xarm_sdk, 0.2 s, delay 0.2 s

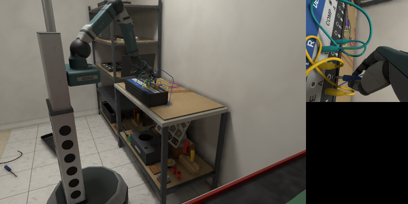R 598 60 961, 47 -39 -79, 71 70 8, 0, tips 15 37 124, 16 59 125, 7 45 63. Base. Camera -190 -1230 1339, 48 80 -35, 86 -51 0
arm.set_servo_cartesian([598.1, 59.7, 961.4, 174.3, 37.2, 131.2])
arm.set_gripper_position(1)
arm.move_thumb(15.2, 37.0, 123.5)
arm.move_index(16.0, 59.3, 125.1)
arm.move_middle(6.5, 44.8, 62.8)
base.move(0.0, 0.0, 0.0)

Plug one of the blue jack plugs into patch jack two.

arm.set_servo_cartesian([597.2, 59.3, 945.6, 173.3, 39.1, 131.4])
arm.set_gripper_position(0)
arm.move_thumb(17.0, 57.0, 115.6)
arm.move_index(19.8, 38.6, 116.3)
arm.move_middle(6.5, 44.9, 62.9)
